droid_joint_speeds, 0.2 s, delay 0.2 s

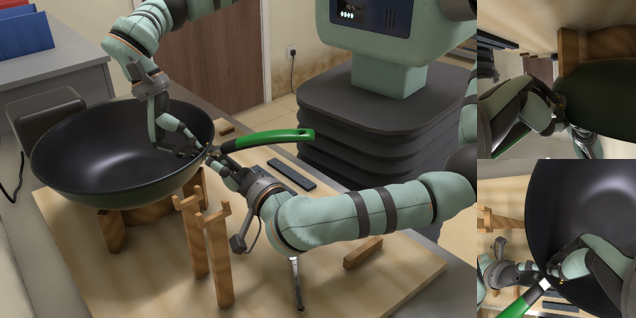R joints 70 40 -56 81 123 -92 128, 508 -32 1018, -42 78 -46, 44 -27 -86, 0, tips 12 34 104, 18 41 105, 3 40 105. L joints 38 22 -34 71 158 -76 150, 497 -20 1008, 35 -77 54, 63 62 47, 5, tips 14 -26 90, 15 -51 91, 6 -37 61. Torso joints 302. Base. Camera 831 484 1397, -52 -65 -56, -75 66 -7

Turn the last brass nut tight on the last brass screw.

[0.00, 0.00, 0.00, 0.00, 0.00, 0.00, 0.00, 1.00, 0.000, 0.000, 0.000, 0.000, 0.000, 0.000, 0.000, 0.000, 0.000, 0.00, -0.01, 0.00, 0.00, -0.01, 0.01, 0.00, 1.00, 0.000, 0.000, 0.000, 0.000, 0.015, -0.002, 0.000, 0.000, 0.000, 0.000, 0.000, 0.000, 0.00]
